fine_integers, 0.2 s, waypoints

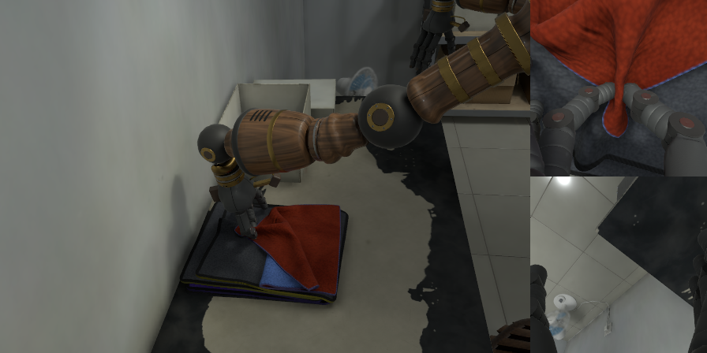R 699 -237 889, 0 0 -100, 0 100 0, 126, tips 0 -75 145, 23 74 147, 0 74 147, -23 74 147. L 529 553 780, -10 -17 -98, -79 61 -3, 1, tips 0 10 146, 23 -78 145, 0 -8 148, -23 -78 145. Camera -187 958 1511, 69 -43 -58, -58 -81 -8
69899,-23682,88873,-3,-31411,3,12610,0,-7529,14510,2303,7361,14675,0,7361,14675,-2303,7362,14675,52906,55348,77961,13109,-26609,1672,55,0,1034,14584,2303,-7817,14506,0,-791,14818,-2303,-7755,14500

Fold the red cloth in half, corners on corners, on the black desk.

69880,-23672,88868,-6,-31414,10,12610,0,-7528,14510,2303,7361,14675,0,7361,14675,-2303,7361,14675,52905,55365,77716,13111,-26628,1641,0,0,1083,14132,2303,-9119,13802,0,-242,14066,-2303,-9128,13748
